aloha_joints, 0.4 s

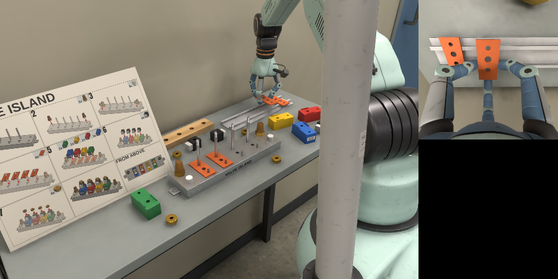R joints 28 44 78 5 52 -91, 514 -284 48, 0 0 -100, 51 86 1, 38, tips 0 -28 147, 23 14 147, -22 12 146. Torso joints 280. Base. Camera -241 555 586, 66 -52 -54, -63 -78 -3
[0.494, 0.768, 1.353, 0.088, 0.904, -1.584, 0.27, 0.000, -0.028, 0.147, 0.023, 0.014, 0.147, -0.022, 0.012, 0.146, 0.280, 0.000, 0.000, 0.000]

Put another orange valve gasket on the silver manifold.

[0.484, 0.720, 1.399, 0.086, 0.906, -1.572, 0.16, 0.000, -0.024, 0.145, 0.018, 0.009, 0.144, -0.019, 0.011, 0.145, 0.280, 0.000, 0.000, 0.000]
